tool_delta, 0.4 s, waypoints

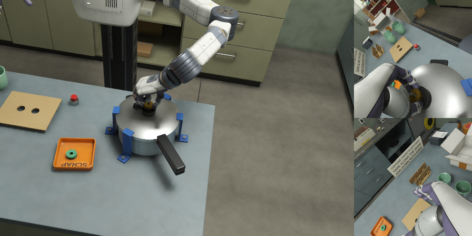R -449 622 1005, 50 58 -65, -87 33 -37, 96, tips 15 -12 123, 21 106 124, 4 106 125, -13 107 122, -28 104 102. L -12 821 845, 0 100 0, 95 0 -31, 22, tips 15 -28 124, 24 -65 125, 6 -66 125, -10 -42 56, -22 -42 51. Camera 1777, 7 72 69, 100 -9 0

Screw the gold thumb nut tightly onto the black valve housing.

R500500500 L500499500500500430506t500504500i500496500m500496500r500500500l500500500
